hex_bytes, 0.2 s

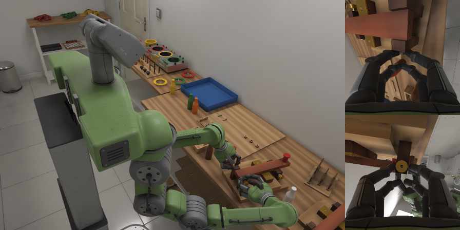R 354 853 688, -21 42 88, -94 17 -30, 27, tips 18 -22 146, 18 21 146, -18 10 142, -18 -9 142. L 317 868 802, 49 86 15, -82 51 -27, 8, tips 18 12 145, 18 -12 145, -18 -6 145, -18 4 145. Base. Camera 961, 2 59 80, 100 -4 0

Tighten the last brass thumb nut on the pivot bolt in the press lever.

80C851804A12802399C968008128028007E67FF8008388258007C88268017FE805800800800FFF800800800800800800800800800800800800800800800
